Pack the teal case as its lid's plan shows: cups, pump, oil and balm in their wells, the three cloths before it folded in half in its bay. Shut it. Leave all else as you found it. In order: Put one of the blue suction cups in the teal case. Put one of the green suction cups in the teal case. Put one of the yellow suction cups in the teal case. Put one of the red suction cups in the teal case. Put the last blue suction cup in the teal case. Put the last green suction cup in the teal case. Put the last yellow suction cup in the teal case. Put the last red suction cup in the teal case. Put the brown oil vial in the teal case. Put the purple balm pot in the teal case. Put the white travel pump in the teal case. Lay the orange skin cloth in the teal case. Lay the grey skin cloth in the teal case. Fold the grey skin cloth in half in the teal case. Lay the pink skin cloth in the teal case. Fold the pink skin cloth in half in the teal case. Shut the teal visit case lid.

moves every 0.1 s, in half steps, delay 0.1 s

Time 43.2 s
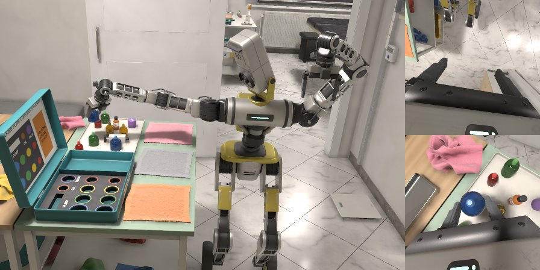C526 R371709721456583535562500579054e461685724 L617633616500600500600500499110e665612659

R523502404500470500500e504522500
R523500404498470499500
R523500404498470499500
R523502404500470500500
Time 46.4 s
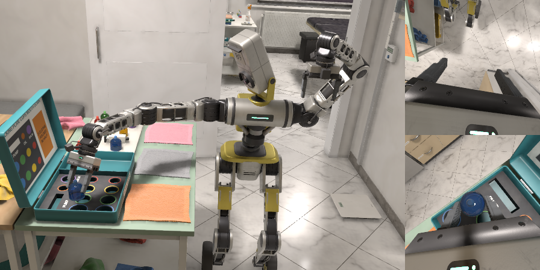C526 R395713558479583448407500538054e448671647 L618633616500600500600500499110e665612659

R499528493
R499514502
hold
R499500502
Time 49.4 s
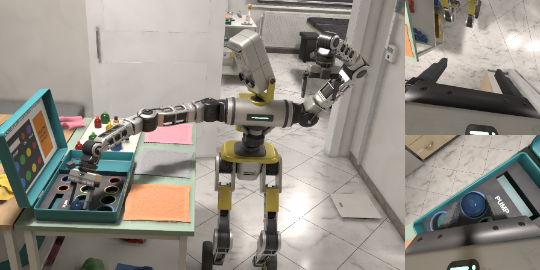C526 R395726557481583447406500535060e449675643 L617633616500600500600500499110e665612659

R500448500
R500448504500502500503
R497454519501506498500
R494462542501512498500
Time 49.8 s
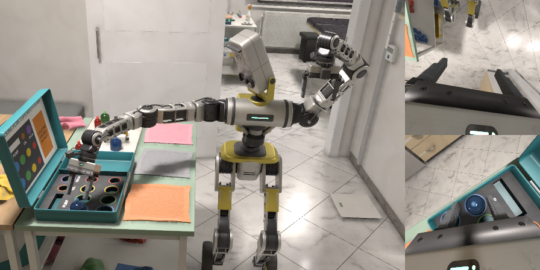C526 R395715559480583448407501537063e448671646 L617633616500600500600500499110e665612658

R489478569501518498500
R486494592502522496500
R483502602502522496500
R485502603504522497500
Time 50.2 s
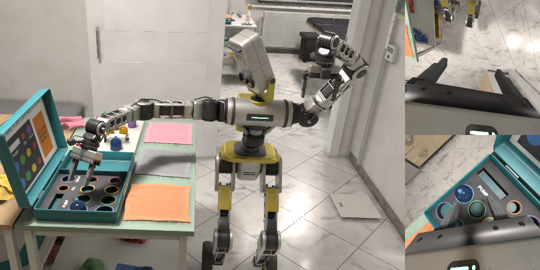C526 R392712577474584452414502551063e443672665 L617633616500600500600500499110e665612658

R485502603504522497500
R485502603502522496500
R485502603502524496500
R485502603505524496500e509526568
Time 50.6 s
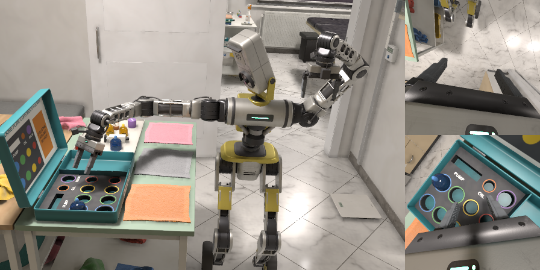C526 R389712597468585458422502563063e442676680 L617633616500600500600500499110e665612658

R485502603505522496500e512530563
R483504602502522496500e514528559
R485504603502522496500
R485502603502522496500
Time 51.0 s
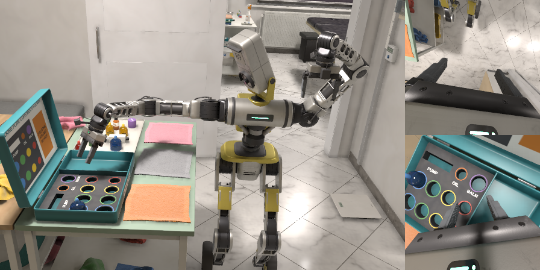C526 R385713622464587466436503577063e446683698 L617632616500600500600500499110e665612658

R485502603504522497500
R485502603504524497500e522516548
R485502603504524497500e524520544
R485502603502522496500
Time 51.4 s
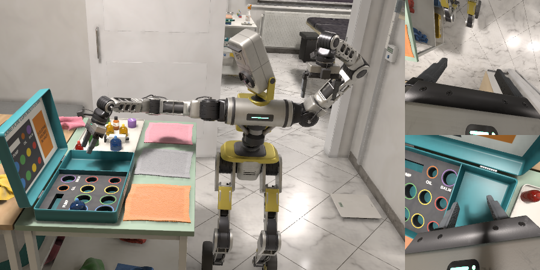C526 R382713645460588475451503587063e451687709 L617633616500600500600500499110e665612659

R486502604502522496500
R486502605504524497500e523506537
R485502603504524497500
R485502603502522496500
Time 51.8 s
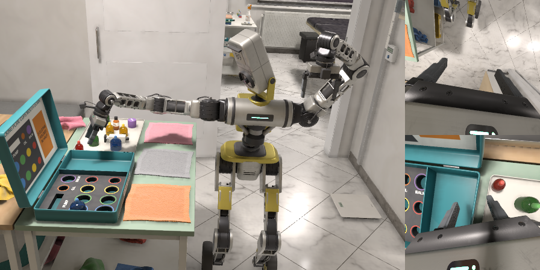C526 R379714668458589484467502594063e456688718 L617633616500600500600500499110e665612659

R486502604502522496500e519498528
R486502604504522497500e517500523
R486502604504524497500e515498519
R487502599504522497500
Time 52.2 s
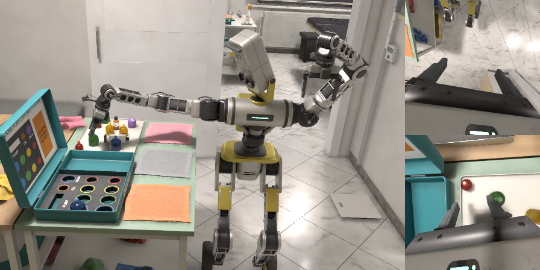C526 R376714691459591492484501599063e460687723 L617632616500600500600500499110e665612659

R491508574502518496500
R493514544501514498500
R496510521
R499504506
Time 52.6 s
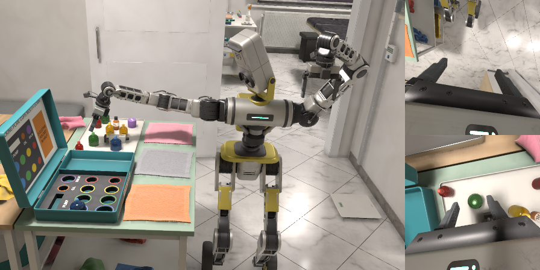C526 R374716702460591497494500600063e462687725 L617633616500600500600500499110e665612659

hold
hold
hold
R501524498
R501548498
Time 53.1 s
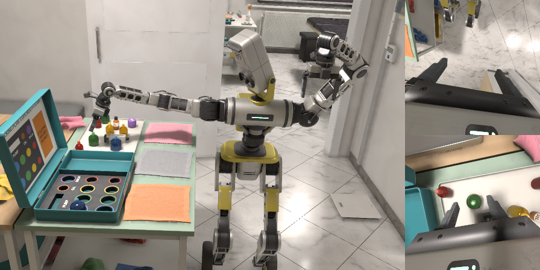C526 R374718702459591497494500600063e462687726 L618633616500600500600500499110e665612659

R500556500
R498552499e505526498
R500538500e504522497
R500522500
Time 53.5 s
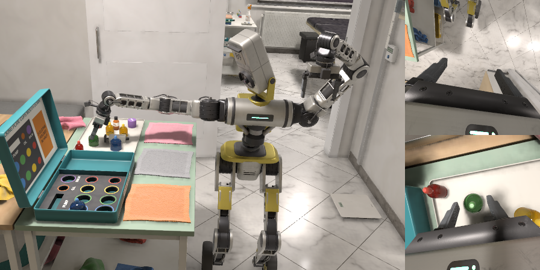C526 R374729702459591497494500600063e464693726 L617633616500600500600500499110e665612659

R500512500502500501500
R500512500
hold
hold
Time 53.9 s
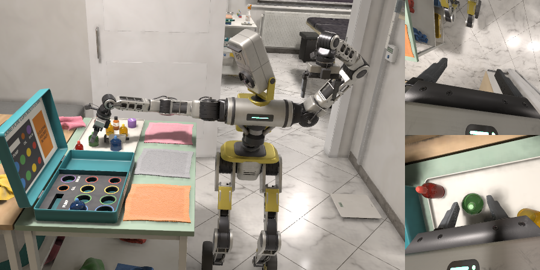C526 R374731702459591498494499600063e464693726 L617633616500600500600500499110e665612659

R500500500500500500497
hold
hold
R500500500500500500497
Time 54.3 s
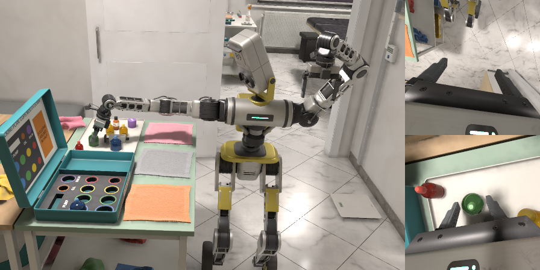C526 R374731702459591498494499600060e464693726 L617633616500600500600500499110e665612659

hold
R500500500500500500497
hold
R500500500500500500497
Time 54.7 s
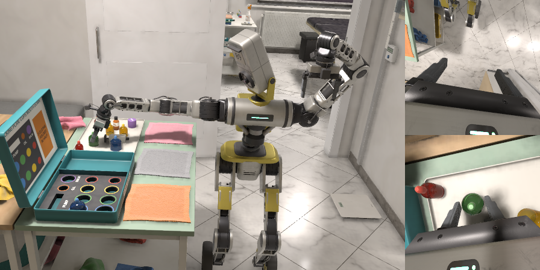C526 R374731702459591498494499600054e464693726 L617633616500600500600500499110e665612659

hold
R500500500500500500497
hold
R500500500500500500497
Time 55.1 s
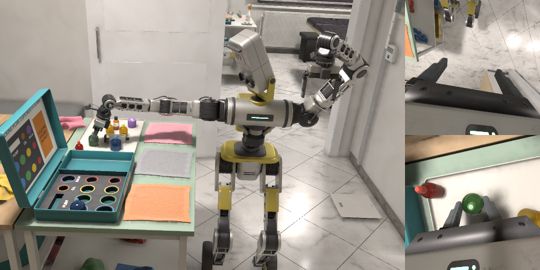C526 R374731702459591498494499600048e464693726 L617633616500600500600500499110e665612659

hold
R500500500500500500497
hold
R500500500500500500497
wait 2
R500488500498500499500
R500472500
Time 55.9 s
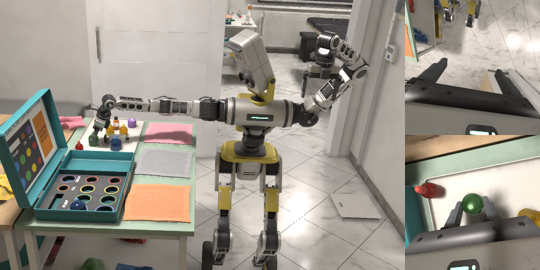C526 R374731702459591498494500600045e464693726 L617633616500600500600500499110e665612659

R500454500
R500440500
R500432500e488472496
R502434496e489476494
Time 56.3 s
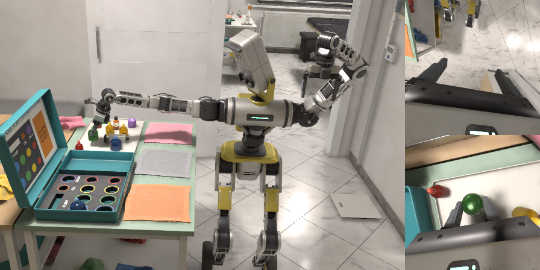C526 R374722702459591497494500600045e463689726 L617633616500600500600500499110e665612659

R508446481500496500500e491480495
R514460460500490500500e492490494
R516478434500486500500
R514494413500482500500
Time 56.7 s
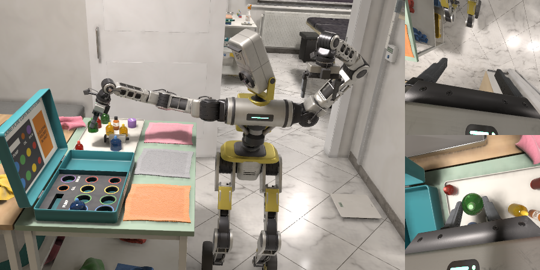C526 R376710698460591496490500600045e461685725 L617633616500600500600500499110e665612659

R514502404500480500500
R515502402500480500500e480502474
R515502402500480500500e476504467
R514500404500480500500
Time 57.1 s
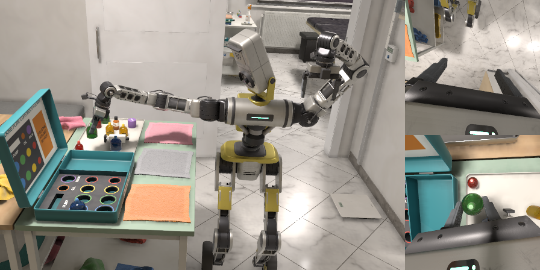C526 R379709675461591489474500597045e456685718 L617633616500600500600500499110e665612659

R514500404500480500500
R514502404500480500500
R515502402498480499500e474494455
R514500404498480499500e474496450
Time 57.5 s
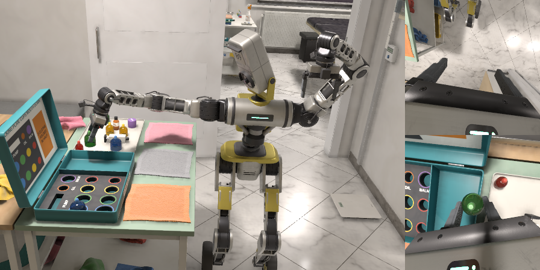C526 R383710654463591484460500592045e450683710 L617633616500600500600500499110e665612659

R514500404500482500500e474492446
R516500405500482500500
R516500405500480500500
R514502404500480500500
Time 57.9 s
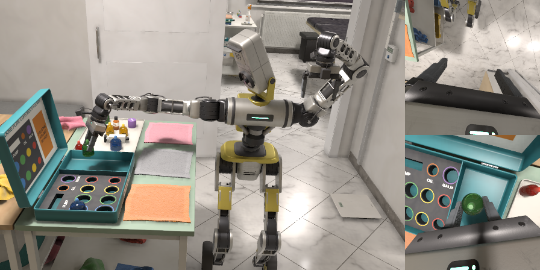C526 R386710632466592479447500585045e445680698 L617633616500600500600500499110e665612659

R514500404500480500500
R516500405500480500500
R516500405499480502500
R514500404497480501500
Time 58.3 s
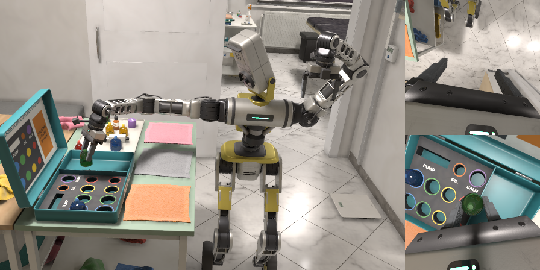C526 R389710611470592474435500576045e442676684 L617633616500600500600500499110e665612659

R514500404498480499500
R517500403500480500500
R517500403500480500500
R514502408499482502500
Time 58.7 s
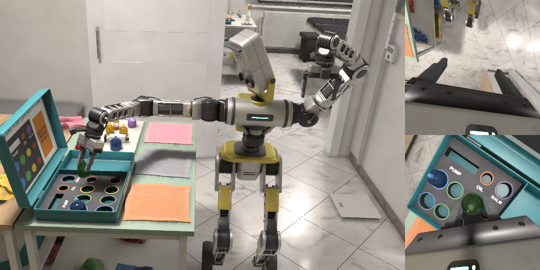C526 R393710590474592470424500565045e442673666 L617633616500600500600500499110e665612659

R511520427499486502500
R508536450500490500500e512496455
R504536475500494500500e507496479
R502526492
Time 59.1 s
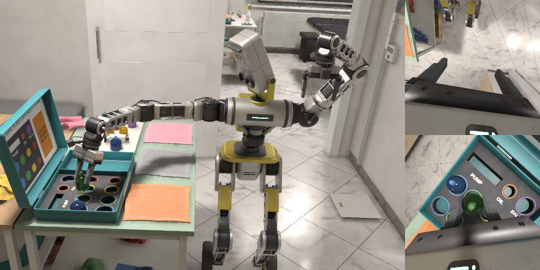C526 R395716576477592467418500557045e445671655 L617632616500600500600500499110e665612659

R500516500
hold
hold
hold
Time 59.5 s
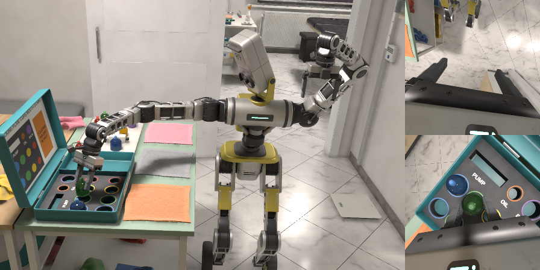C526 R395719575477592467418500557045e445672655 L617633616500600500600500499110e665612659

R500510500
R500522500498500499500
R500526500
R499526502
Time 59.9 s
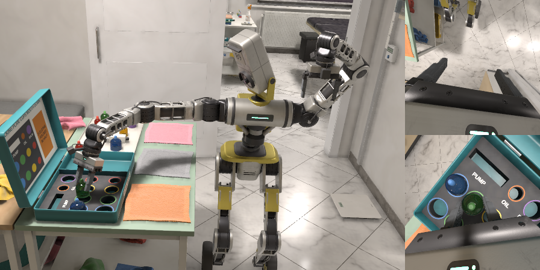C526 R395722575477591466418501557045e445673656 L617633616500600500600500499110e665612659

R500524500
R500524500
R500522500
R500524500
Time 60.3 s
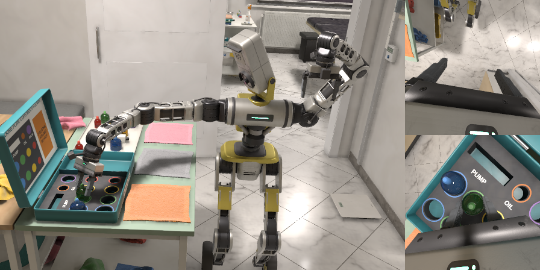C526 R395727575477591466418501557045e445674656 L617633616500600500600500499110e665612659

R500518500
R500510500
R500504500
hold
